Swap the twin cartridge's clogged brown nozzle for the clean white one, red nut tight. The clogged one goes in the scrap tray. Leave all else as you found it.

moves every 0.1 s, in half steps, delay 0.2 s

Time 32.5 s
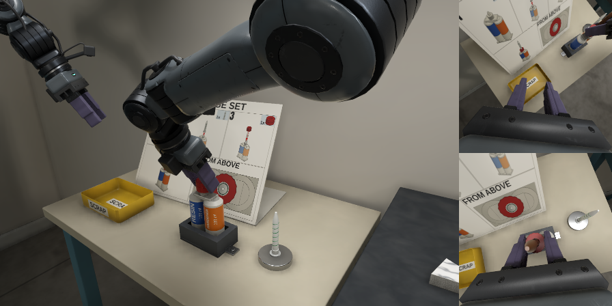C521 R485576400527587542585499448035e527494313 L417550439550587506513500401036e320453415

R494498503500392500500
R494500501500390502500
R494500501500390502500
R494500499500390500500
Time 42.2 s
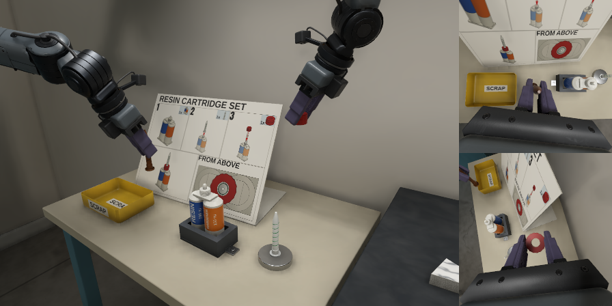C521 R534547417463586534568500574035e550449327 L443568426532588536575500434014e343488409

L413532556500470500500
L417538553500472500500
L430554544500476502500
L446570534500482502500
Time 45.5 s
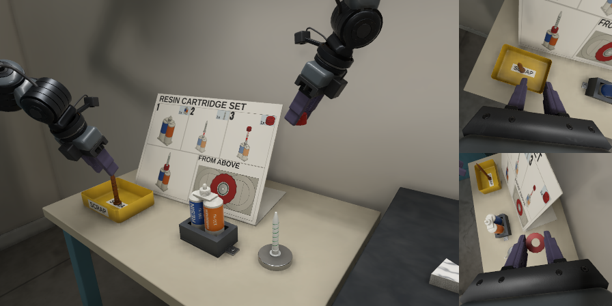C521 R534547417463586534568500574035e550449327 L427576422524587543587500451034e334486405

L588484438502516500500
L588484438502514498500
L586486435502516498500
L588488436502516498500
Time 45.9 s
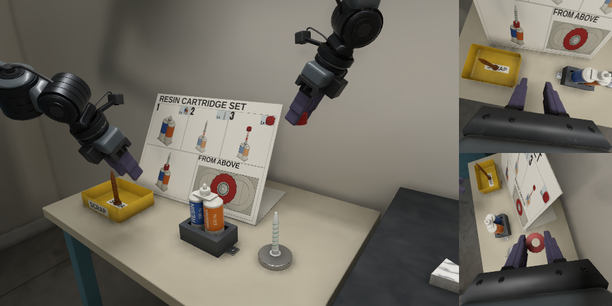C521 R534547417463586534568500574035e550449327 L447572408530586541581500441034e349495405

L590488438500516498500
L589492440500516498500
L589494442502516498500e583528481
L593498444502516498500
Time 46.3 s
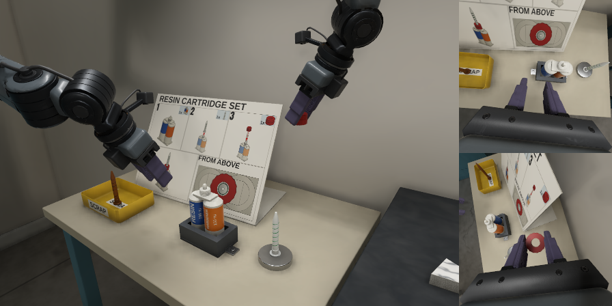C521 R534547417463586534568500574035e550449327 L467570394536585538573500431034e367502404

L595504445500516498500
L596508453500516498500
L597514459500516498500
L595520463500514498500
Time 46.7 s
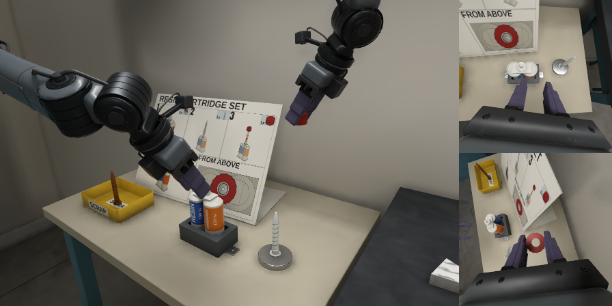C521 R534547417463586534568500574035e550449327 L488571382541584534564500423034e385507397

L592526468500514498500e570508450
L573528478500512498500e555504456
L543526491e535502472
L518518502
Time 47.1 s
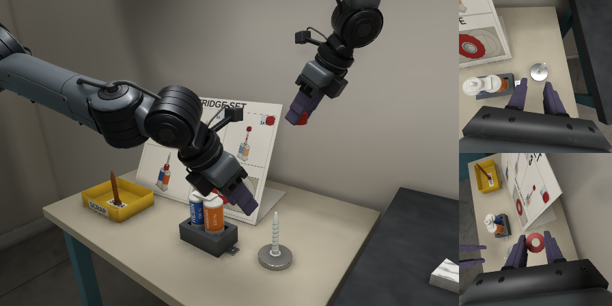C521 R534546416463586534568500574035e550449327 L508576375545584530556500417034e400509387

L506508503
hold
hold
hold
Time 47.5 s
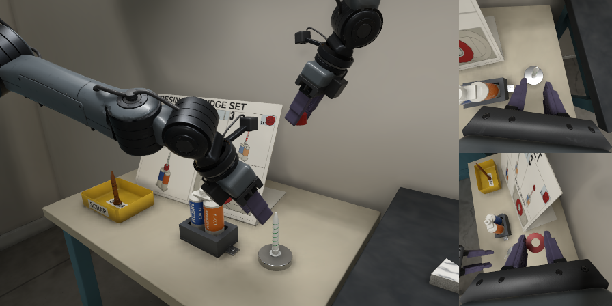C521 R534547417463586534568500574035e550449327 L510579375546584530555500417034e403509385

hold
L506512505
L513526512500500500496
L524544519
L533558524
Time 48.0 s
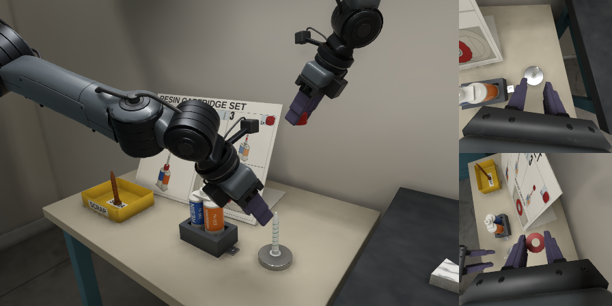C521 R534547417463586534568500574035e550449327 L512582376546584530555500417034e404509384

L532558522
L526548517
L519534512
L513522510
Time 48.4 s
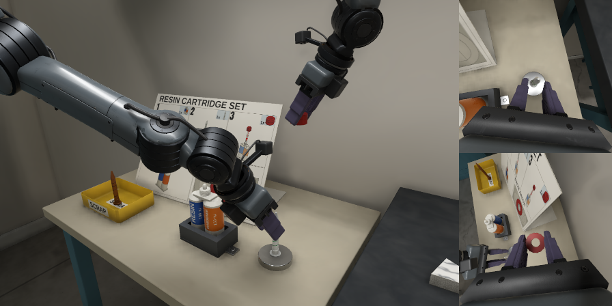C521 R534547417463586534568500574035e550449327 L518594381546584530555500417030e414506379

L506512505
L502504500
hold
L500500500500500500470
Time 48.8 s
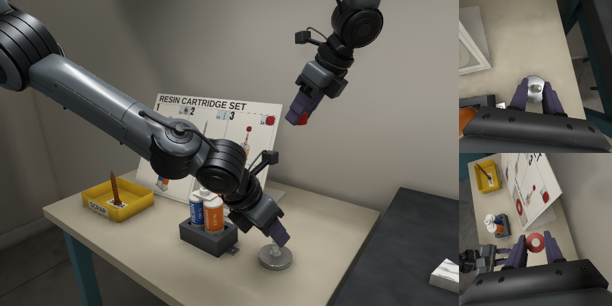C521 R534547417463586534568500574035e550449327 L520597382546584530555500417030e418505377

hold
hold
hold
hold
hold
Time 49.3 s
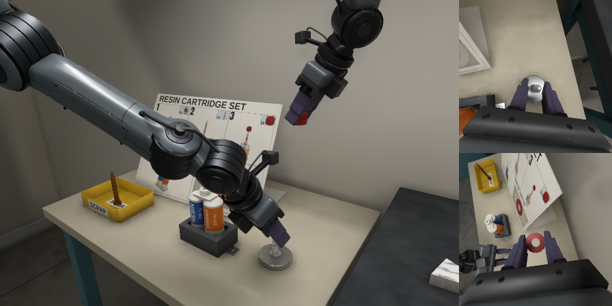C521 R534547417463586534568500574035e550449327 L520597382546584530555500417016e418505377

hold
hold
L500490500
L500478500
L500462500
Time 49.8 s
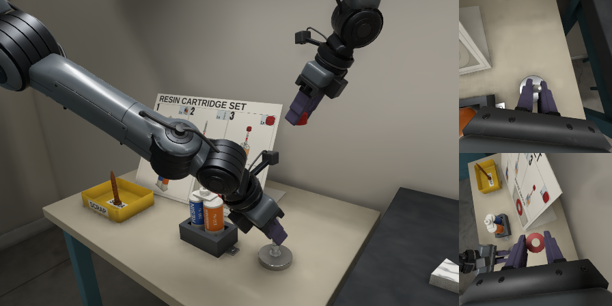C521 R534547416463586534568500574035e550449327 L520596382546584530555500417015e417505377

L498450502
L487436509500504500500e456508531
L474424513500506500500e441510540
L460422519500508500500e432508545
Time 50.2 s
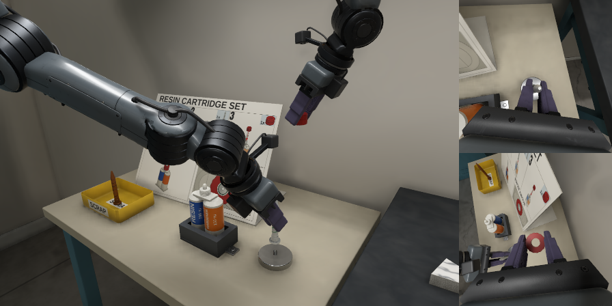C521 R534547416463586534568500574035e550449327 L519585382546584529554500416015e411507383

L451426525502512500500e425504544
L444430530500514500500
L440436529500514500500
L432450534500514500500
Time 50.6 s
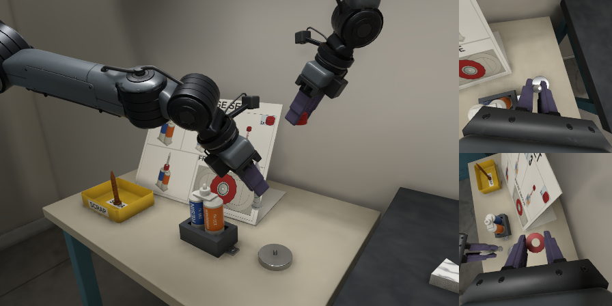C521 R534547417463586534568500574035e550449327 L509568387549584526547500412015e394508392

L425466538500512500500
L425484538500512500500e415496504
L432500532500512500500e426494499
L453510521
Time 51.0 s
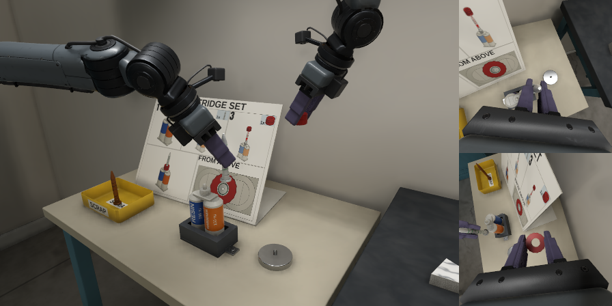C521 R534547417463586534568500574035e550449327 L493560395551583521538500407015e375507396

L474512513500504500500
L491508507
hold
hold
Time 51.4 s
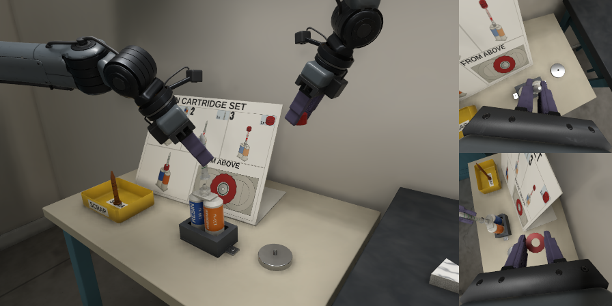C521 R534547417463586534568500574035e550449327 L485562399552583519534500406015e368506397

hold
L500508498
L500516498
L500520498
L500518500
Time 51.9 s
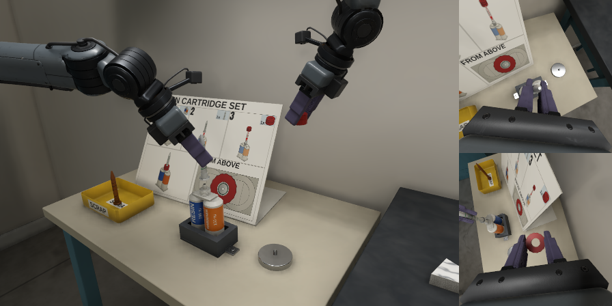C521 R534547417463586534568500574035e550449327 L485563399552583519534500406015e368506397

L500518500
L500516500
hold
L500504500
